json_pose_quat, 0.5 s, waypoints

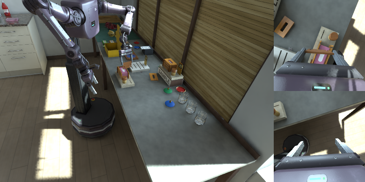R 300 -458 1003, 34 11 -93, 31 -95 0, 110. L 411 4 976, 23 -21 -95, -69 -73 0, 93. Base. Camera 723 -1300 1691, -12 78 -61, 98 20 6
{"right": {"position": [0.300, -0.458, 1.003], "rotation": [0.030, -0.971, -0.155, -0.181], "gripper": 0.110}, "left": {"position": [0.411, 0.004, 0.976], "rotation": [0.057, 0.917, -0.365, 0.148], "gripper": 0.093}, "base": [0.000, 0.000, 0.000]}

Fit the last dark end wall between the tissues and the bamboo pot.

{"right": {"position": [0.300, -0.458, 1.004]}, "left": {"position": [0.405, -0.037, 0.975], "rotation": [0.079, 0.859, -0.487, 0.139], "gripper": 0.088}}
